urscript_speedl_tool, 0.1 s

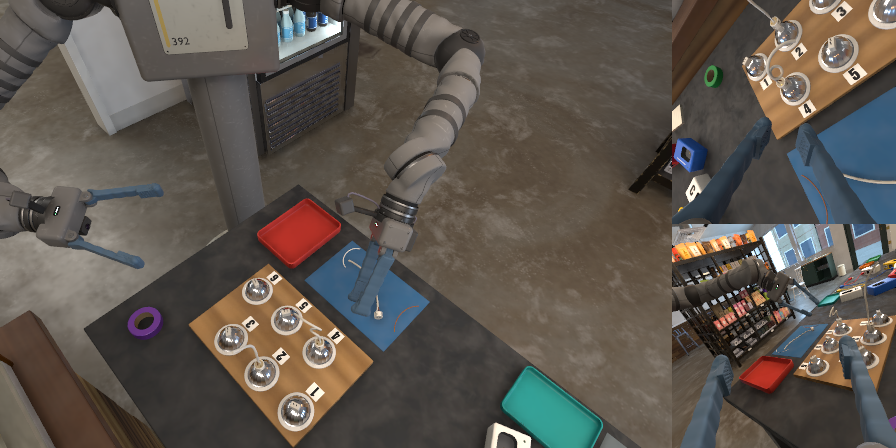R -313 577 450, 100 7 -4, -5 25 -97, 124. L 69 647 347, -31 76 -57, -6 58 81, 31. Camera 756, 3 78 63, 100 -4 0

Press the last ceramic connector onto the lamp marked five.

speedl(in_tool([0.000, 0.000, 0.000, 0.00, 0.00, 0.00]), a=5) # right
rq_move(0) # right
speedl(in_tool([-0.037, 0.040, -0.004, -0.07, -0.32, 1.73]), a=5) # left
rq_move(192) # left
